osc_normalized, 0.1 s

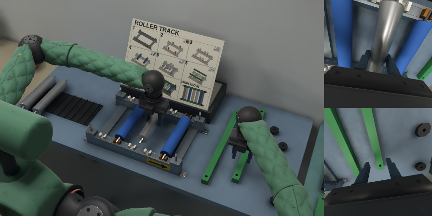R 645 -503 86, 0 0 -100, 3 -100 0, 46. L 662 -128 104, 0 0 -100, 2 -100 0, 43. Base. Camera -390 -682 1322, 65 32 -69, 43 -90 -1

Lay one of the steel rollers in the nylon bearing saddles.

[0.000, 0.000, 0.000, 0.000, 0.000, 0.000, 0.16, 0.001, -0.045, -0.046, 0.000, 0.000, 0.000, 0.39, 0.000, 0.000, 0.001]
